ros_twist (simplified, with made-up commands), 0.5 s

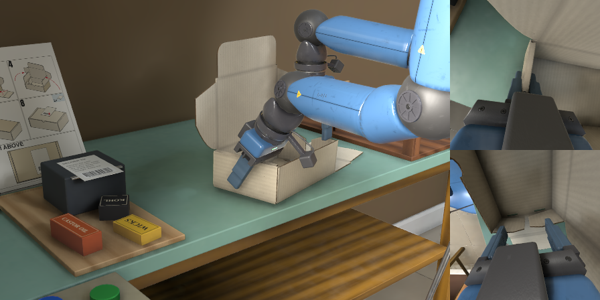R 525 -133 83, 0 -1 -100, 100 5 -1, 81. L 531 97 35, 53 4 -84, 6 -100 -2, 16. Base. Camera -181 964 466, 62 -72 -32, -76 -65 0

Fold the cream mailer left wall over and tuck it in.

right_twist: {linear: {x: 0.000, y: 0.000, z: 0.000}, angular: {x: 0.00, y: 0.00, z: 0.00}}
right_gripper: {position: 0.081}
left_twist: {linear: {x: 0.001, y: -0.004, z: 0.003}, angular: {x: -0.28, y: -0.01, z: 0.00}}
left_gripper: {position: 0.000}
cmd_vel: {linear: {x: 0.000, y: 0.000}, angular: {z: 0.000}}
